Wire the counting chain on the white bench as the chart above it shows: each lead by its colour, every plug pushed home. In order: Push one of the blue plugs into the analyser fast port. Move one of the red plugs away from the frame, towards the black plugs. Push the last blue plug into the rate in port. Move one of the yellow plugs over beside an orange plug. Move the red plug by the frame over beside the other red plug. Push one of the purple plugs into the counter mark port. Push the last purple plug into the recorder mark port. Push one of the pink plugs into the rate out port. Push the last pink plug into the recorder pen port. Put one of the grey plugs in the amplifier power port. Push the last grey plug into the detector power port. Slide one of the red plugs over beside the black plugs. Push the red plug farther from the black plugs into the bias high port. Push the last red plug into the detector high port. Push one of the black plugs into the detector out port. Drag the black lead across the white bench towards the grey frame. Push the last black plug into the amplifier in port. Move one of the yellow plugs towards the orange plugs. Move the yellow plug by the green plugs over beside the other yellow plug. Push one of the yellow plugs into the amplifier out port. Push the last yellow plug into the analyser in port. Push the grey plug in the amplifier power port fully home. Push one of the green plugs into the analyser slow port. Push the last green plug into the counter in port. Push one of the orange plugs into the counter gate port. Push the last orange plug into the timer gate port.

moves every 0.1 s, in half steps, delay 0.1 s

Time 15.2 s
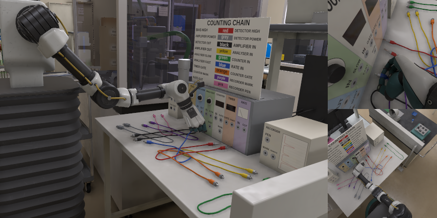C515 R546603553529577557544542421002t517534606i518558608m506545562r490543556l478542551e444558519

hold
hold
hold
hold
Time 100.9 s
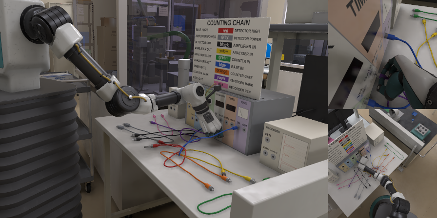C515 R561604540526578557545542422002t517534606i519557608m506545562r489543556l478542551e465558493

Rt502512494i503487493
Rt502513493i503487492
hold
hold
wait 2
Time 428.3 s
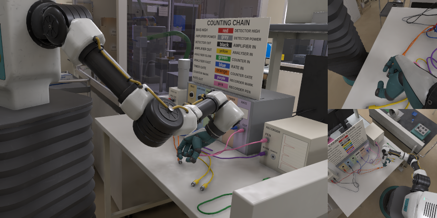C515 R521603470460581457452522585016t517525606i517569608m507543574r490541566l479539559e499550416

B492481547
B493485536
B495489525
B497494514
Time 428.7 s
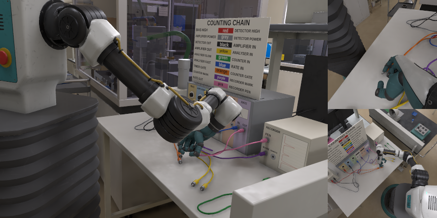C515 R523603480466581451441522577016t517525606i517569608m507543574r490541566l479539559e509550423

hold
hold
hold
hold
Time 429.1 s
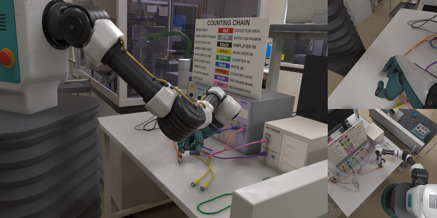C515 R524603482467581451439522576016t517525606i517569608m507543574r490541566l479539559e511550424

hold
R503490489501496502500
R505482476502492501500
R509472454504486505500
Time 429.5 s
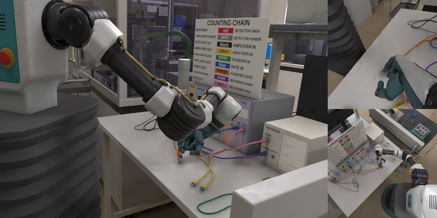C515 R524603481467581451438521576016t517525606i517569608m507543574r490541566l479539559e511549424

R515468435507480508500
R525478422510480512500
R530494416514484513500
R533514422516492512500
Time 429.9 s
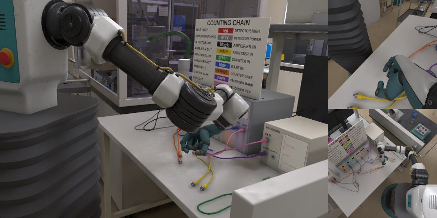C515 R527598469469581451428515568016t517525606i517569608m507543574r490541566l479539559e517539416

R530524433517500510500
R523526450514504506500
R515518466509502504500
R506508484
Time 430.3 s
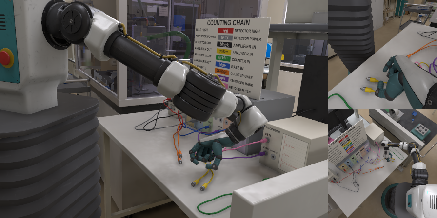C515 R534603455465584459426502568016t517525606i517569608m507543574r490541566l479539559e519531410

hold
hold
hold
hold
hold
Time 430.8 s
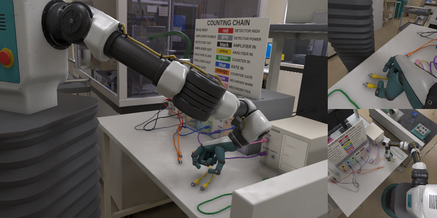C515 R535604453464585461426500568016t517525606i517569608m507543574r490541566l479539559e519531410

R497498503
hold
hold
hold
R489504497496498495500t500502499i500498499
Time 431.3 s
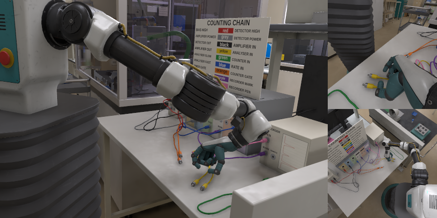C515 R535605454464585461426500568016t517525606i517569608m507543574r490541566l479539559e519532410

R479510492493494490500t501505498i501495498m500500498r500500498l500500499
R467518487488490487500t500502500i500498500m499500500r500499500l501500500
R460524485487486485500t500504499i500496499m500500498r500500498l500500498
R466528489490490488500t500499501i500502501m500500501r500500501l500500501
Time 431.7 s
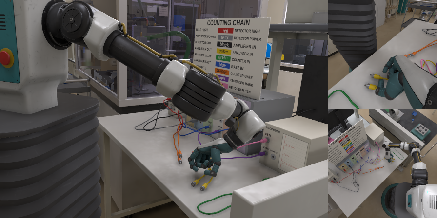C515 R532607452470585456424507565011t517528605i518565607m506543573r490540565l479539559e518531407

R478526496496494493500
R487520504502498499500
R486514508504498505500
R486506510504500507500
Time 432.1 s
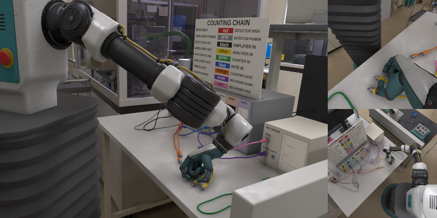C515 R527613451477584451421514560013t517527606i518567607m506543574r490540566l478539560e515535406

R486502508506500507500t499505500i500495500
R490502503506500507500t499505500
R496504499504500507500i500495500
R498504499504500507500t499497500i501495500
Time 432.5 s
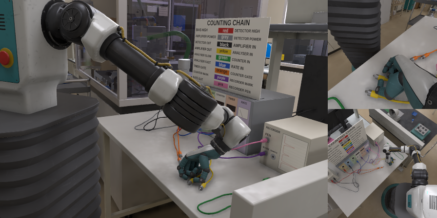C515 R524614453474585454421509560008t518530606i518564608m506543574r490540566l478539560e514537407

R498500501504500505500
Ri500496500
Ri500496500
Ri500496500
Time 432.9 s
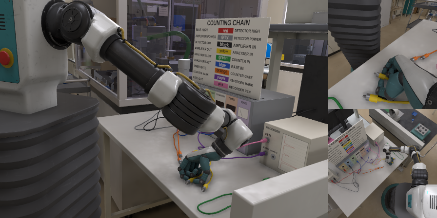C515 R524614452471585456420504560008t517528606i518559607m506543574r490540566l478539560e514538407

Ri501496500
Ri501496500
Ri500496500
R498494501t500503499i500498499
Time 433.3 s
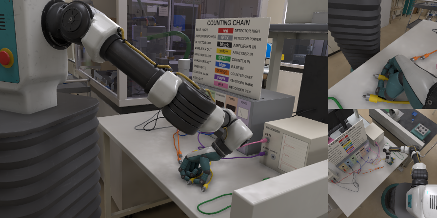C515 R524614452471585456420504560006t517527606i519554608m506543574r490540566l478539560e514538407

R498486501t501510497i501493496m500500498r500500498l501500498
R498480501t502516494i503488492m500500497r500500497l501500497
R498476501t501510496i502491495m500500497
R498480501t500506497i501492496m500500497r500500497l501500497
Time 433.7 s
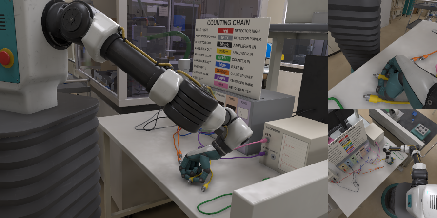C515 R524613452471585456420504560002t518531607i519554608m506544572r490540564l479539558e515536407

Rm500500497r500500497
Ri502491495m500500497l500500498
Rt500505496m500500497r500500497l500500498
hold
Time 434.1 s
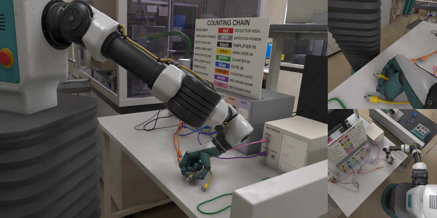C515 R524610452471585456420504560002t518533607i518555609m507544569r490540561l479539555e516534406

Rm500500497r500501497l500501498
hold
Rm500500497l500501498
R497496503500502500500m500501498r499501498
R495494510500504500500
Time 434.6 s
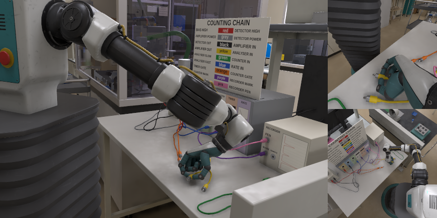C515 R524610452471585456420504560002t518533607i521555609m507544565r491541558l479540552e516534406

R492490521502510499500t500504497m500501499r499501499l500501499
R488482539502518501500i499492495r500502499
R485476554502524501500
R479472571502532501500
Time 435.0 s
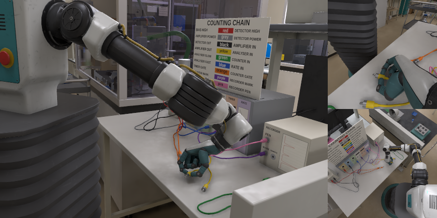C515 R523609457468585458425503566002t518533607i520555609m507545563r490542556l478541551e517533406

R474468583502536501500t500503497
R472468589502540501500t500504496
R473470593502544501500t500505496i502490494
R473476593502546501500t500506495i502489493
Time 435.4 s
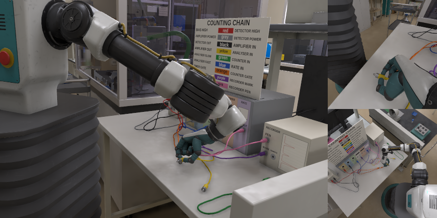C515 R518604473458585469442502582002t519533607i518555609m507545563r490543556l478541551e518531407

R474478595502546499500t500508495i502488493
R472480598500548500500i502487492
R473478600500548500500t500510494i499485490
R474476597498548501500t501510493
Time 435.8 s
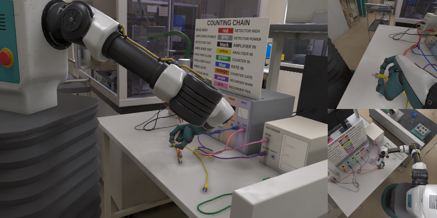C515 R513599492450585484471501596002t518533607i523555610m507545563r490543556l478541551e517534408

R479470593496546501500
R492464588490548503500i502486491
R504460578485548504500
R512458569481550506500
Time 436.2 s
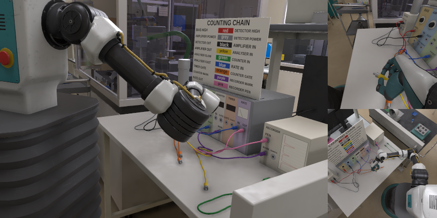C515 R509594512446584498503505600002t519533607i519555609m507545563r490543556l478541551e511546413

R518458561477552507500
R520460555476554509500
R518466549478556509500
R515474544481558506500
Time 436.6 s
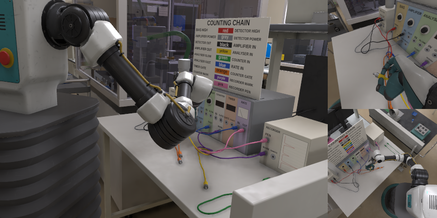C515 R513586525442581506537521590002t519533607i520555609m507545563r490543556l478541551e505556425

R514480540483558505500
R514486535483560507500
R516492533484560509500
R515498531486560510500
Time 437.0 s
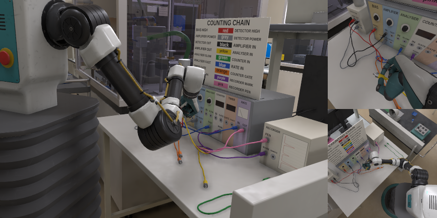C515 R517582534443580519568533565002t519533607i520555609m507545563r490543556l478541551e497563438

R515500531486558510500
R517502528486558510500
R515500531488558510500
R515500529490558507500
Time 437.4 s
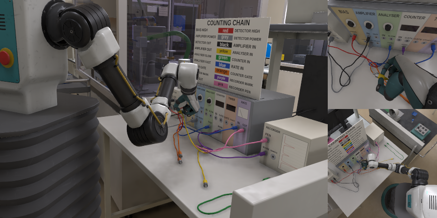C515 R521582541448578535585544528002t519533607i520555609m507545563r490543556l478541551e488567452

R513498530489560505500
R512494528489560505500
R510492526490560503500
R512494526494560500500
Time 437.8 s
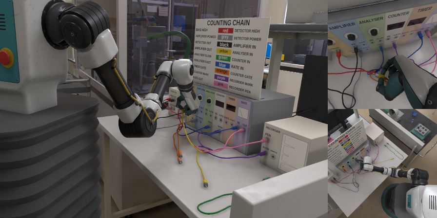C515 R524582547461578549586550489002t519533607i520555609m507545563r490543556l478541551e480567466

R514496525494560495500
R516500527496562493500t501508495i502487491
R519506530500562492500t500506496i501488492
R525514536503560489500t500508495i502487491
